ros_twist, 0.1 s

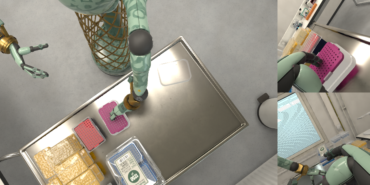R 347 -69 1141, -19 95 -24, 98 21 7, 81, tips 13 -10 103, 18 89 104, 3 90 105. L 470 202 913, 8 11 -99, -66 75 3, 81, tips 13 14 102, 18 -93 101, 3 -93 103. Camera 472 277 1887, -9 -2 -100, -17 99 -1

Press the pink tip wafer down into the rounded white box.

right_twist: {linear: {x: 0.015, y: 0.002, z: -0.003}, angular: {x: 0.00, y: 0.00, z: 0.01}}
right_gripper: {position: 0.081}
right_thumb: {thumb_x: 0.000, thumb_y: 0.000, thumb_z: 0.000}
right_index: {index_x: 0.000, index_y: 0.000, index_z: 0.000}
right_middle: {middle_x: 0.000, middle_y: 0.000, middle_z: 0.000}
left_twist: {linear: {x: 0.011, y: 0.004, z: -0.003}, angular: {x: 0.00, y: 0.00, z: 0.01}}
left_gripper: {position: 0.081}
left_thumb: {thumb_x: 0.000, thumb_y: 0.000, thumb_z: 0.000}
left_index: {index_x: -0.003, index_y: 0.016, index_z: 0.027}
left_middle: {middle_x: 0.000, middle_y: 0.000, middle_z: 0.000}
